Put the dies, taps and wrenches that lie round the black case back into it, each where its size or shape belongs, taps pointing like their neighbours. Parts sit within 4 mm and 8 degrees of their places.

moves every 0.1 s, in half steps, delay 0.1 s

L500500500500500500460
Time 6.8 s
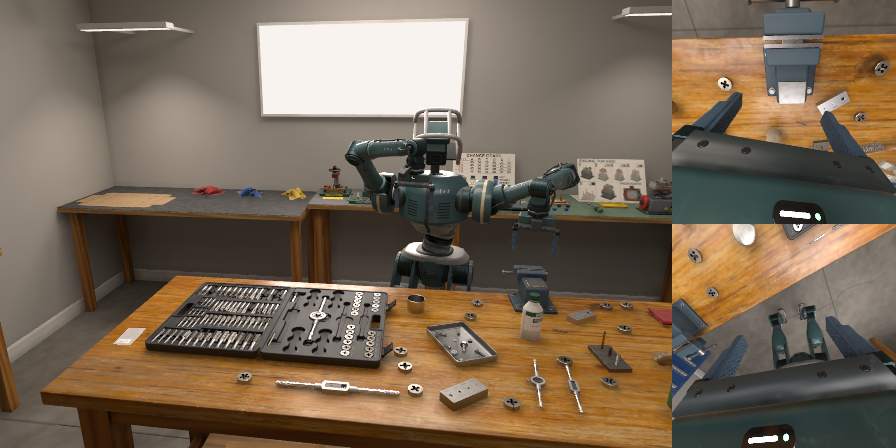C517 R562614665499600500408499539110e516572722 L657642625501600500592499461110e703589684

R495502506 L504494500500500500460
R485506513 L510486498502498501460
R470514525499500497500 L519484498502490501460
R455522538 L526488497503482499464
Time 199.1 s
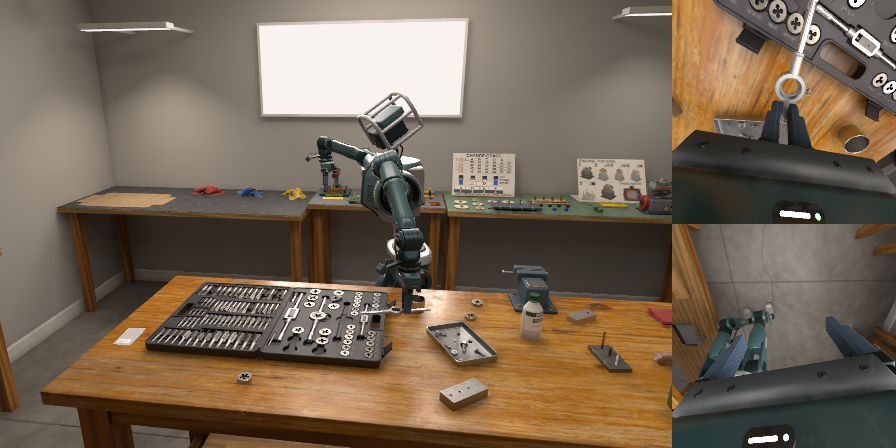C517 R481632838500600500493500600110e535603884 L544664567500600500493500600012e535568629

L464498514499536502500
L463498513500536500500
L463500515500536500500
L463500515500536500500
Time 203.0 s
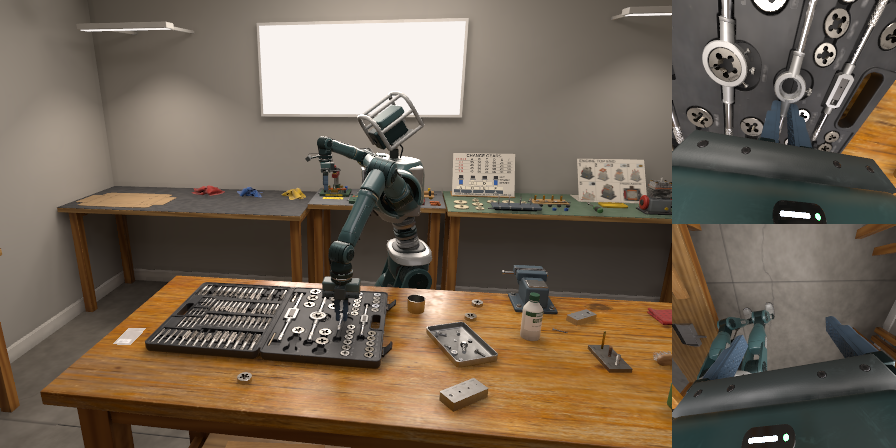C517 R481632838500600500493500600110e535603884 L498680584501600500599499485012e530573627

L500510500
L500506500
hold
hold
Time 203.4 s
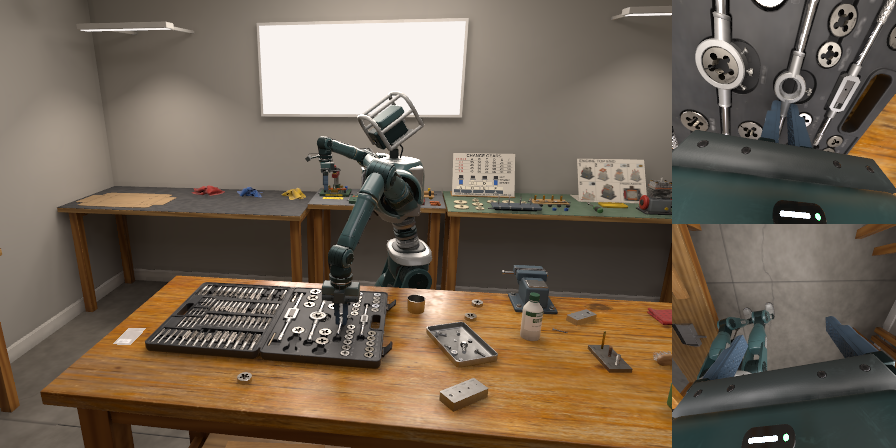C517 R481632838500600500493500600110e535603884 L498683584501600500599499485012e530575627

hold
L500500500500502500510
L500500500500502500509
L500500500500500500500
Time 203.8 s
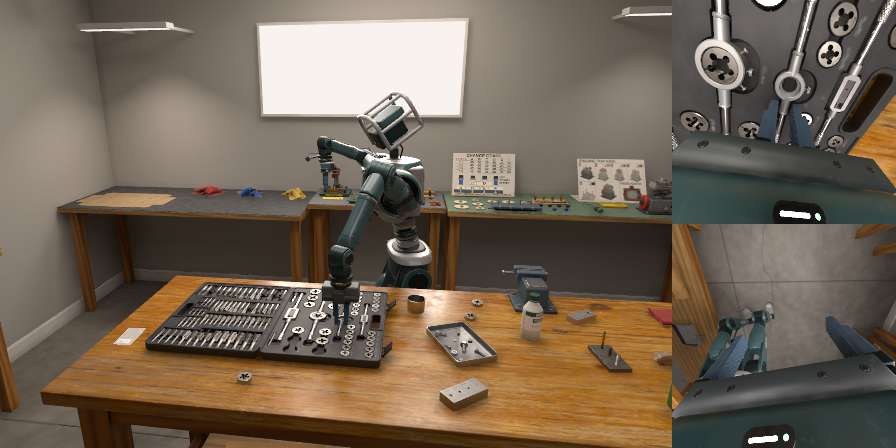C517 R481632839500600500493500600110e535603884 L497683584501600500599499484021e530575626

hold
L500494500
L501482503501498503500
L498474513501494503500
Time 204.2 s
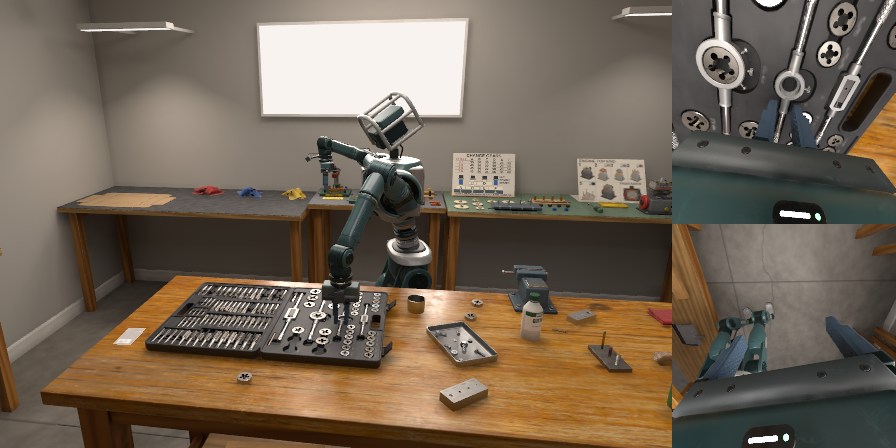C517 R481632838500600500493500600110e535603884 L497682584501600500599499484021e530575627

L492472525502484501500
L488478539504476500508e481470524
L485484548507468499500
L482490556507464499500
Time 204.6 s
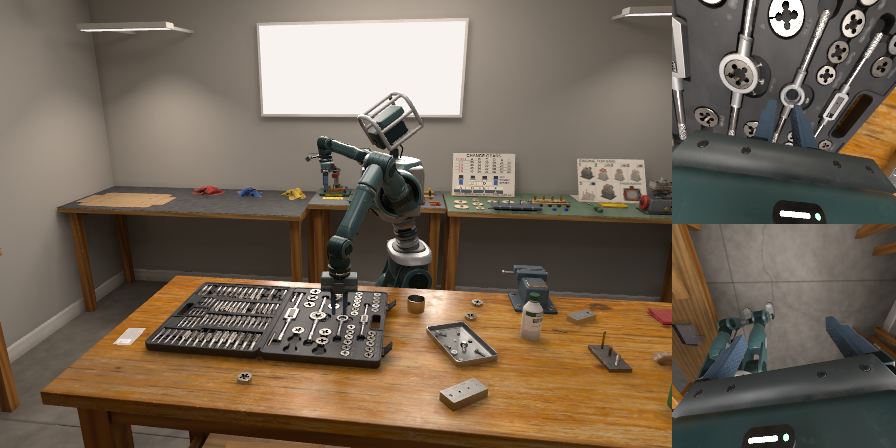C517 R481632839500600500493500600110e535603884 L496677590500600503600500498027e529569630

L481494557506464501500
L482498558506464501500
L482498558506464501500
L482500558506464501500e501484512
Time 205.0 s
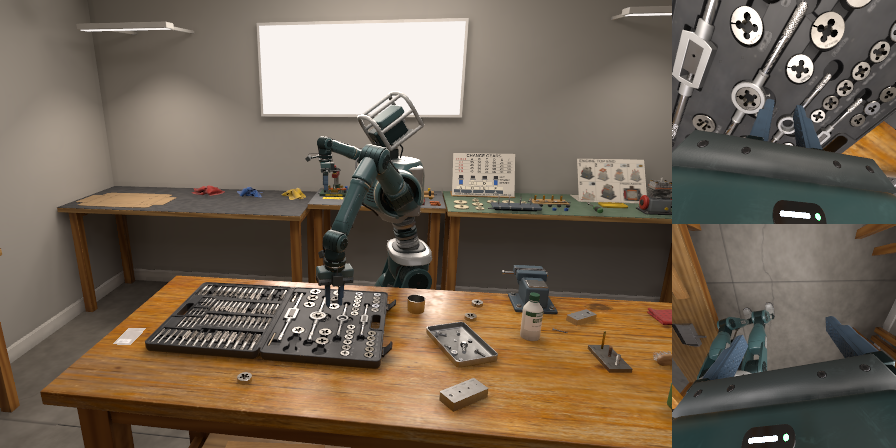C517 R481632839500600500493500600110e535603884 L492676603498600507597500526029e525564635

L481500557505464503500e512488504
L481500557505464503500e513488504
L482500558505464503500e510488507
L482500558505462503500e508488506
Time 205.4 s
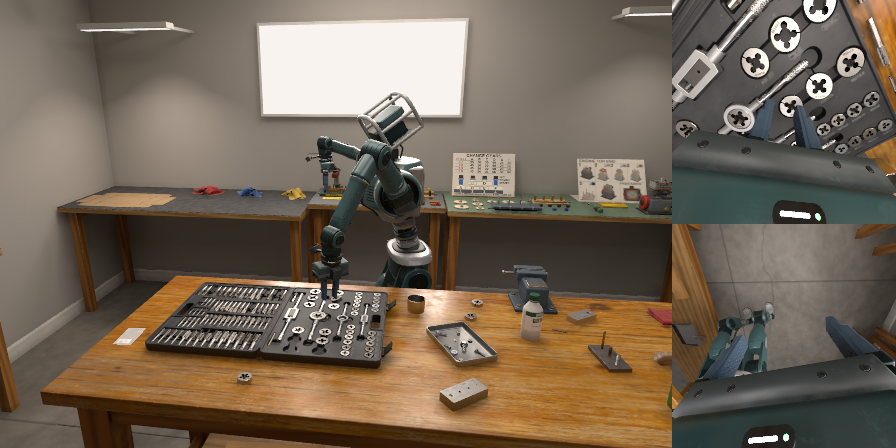C517 R481632838500600500493500600110e535603884 L487676615494599509586500551029e526560638

L482500558505462503500e506490505
L481500557505464504500e504490506
L481500557505464504500e500490509
L482500558505464504500e496490512
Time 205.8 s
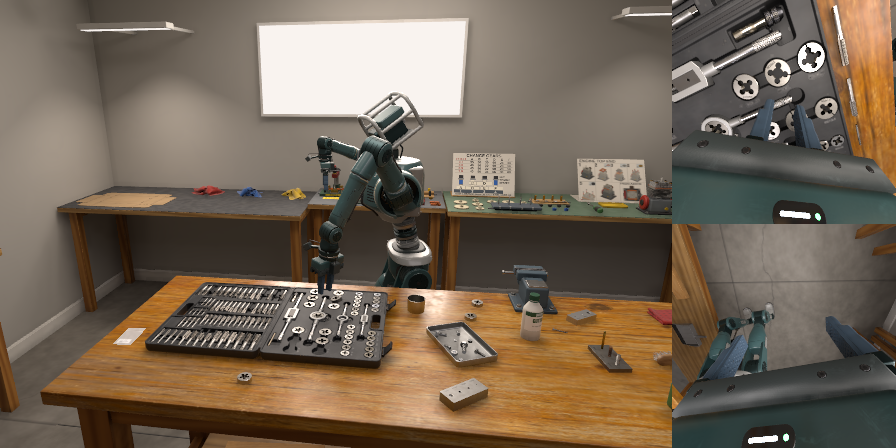C517 R481632838500600500493500600110e535603884 L483676630488599510566500575029e526557640

L482500558505462504500e492490516
L482500558504462506500e486488520
L482502556504464506500e480488523
L483502552505466504500e477490524
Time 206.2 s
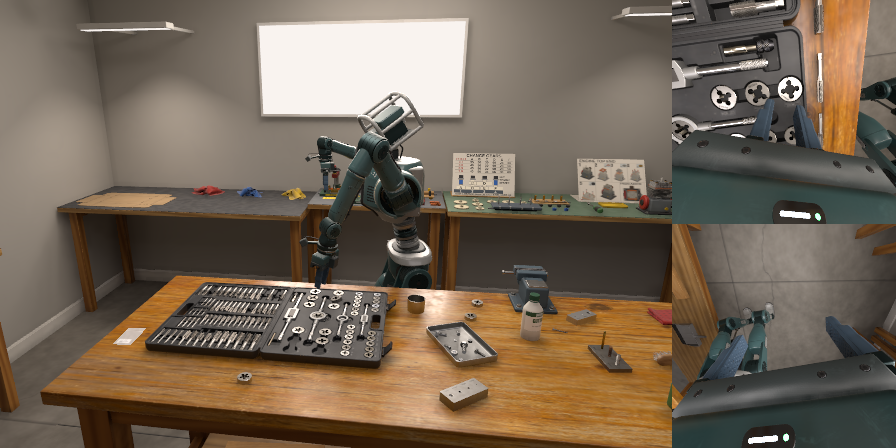C517 R481632839500600500493500600110e535603884 L479676641482598509546501589029e525555643

L487502545503470504500e481494520
L488502539501476503500e488498510
L488504534501478503500e492502503
L490504529501480503500e494504499
